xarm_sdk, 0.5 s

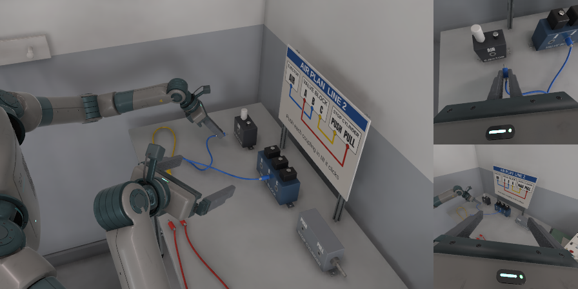R 505 -214 480, 71 54 -45, 57 -82 -9, 128. L 773 384 84, 58 -12 -80, -10 -99 7, 14. Base. Camera 299 -847 1118, 27 72 -64, 94 -34 1
right.set_servo_cartesian([505.3, -214.1, 480.4, -168.4, -62.4, 24.5])
right.set_gripper_position(850)
left.set_servo_cartesian([773.1, 384.5, 84.4, 174.8, -36.3, -2.9])
left.set_gripper_position(96)
base.move(0.0, 0.0, 0.0)

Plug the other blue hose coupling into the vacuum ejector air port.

right.set_servo_cartesian([505.7, -214.4, 480.2, -168.5, -62.3, 24.6])
left.set_servo_cartesian([800.8, 412.6, 56.2, 175.1, -36.6, 2.8])
left.set_gripper_position(3)
